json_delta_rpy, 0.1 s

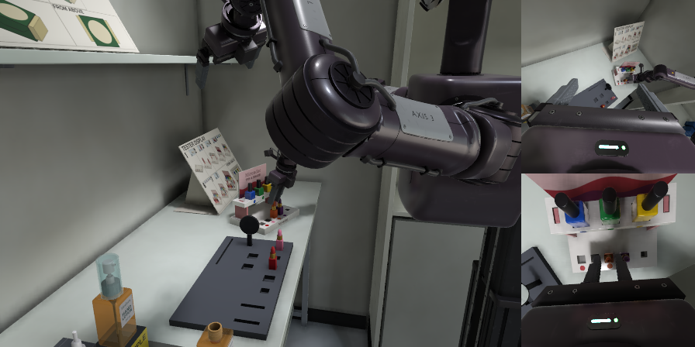R 498 -400 93, 31 -14 -94, -42 -91 0, 26. L 509 67 544, 43 -65 -62, -63 -71 31, 110. Base. Camera 265 804 559, 22 -93 -29, -97 -23 0

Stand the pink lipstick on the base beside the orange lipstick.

{"right": {"position": {"x": -1.6, "y": 7.2, "z": 8.3}, "rotation": {"roll": 0.1, "pitch": 0.2, "yaw": 0.5}}}
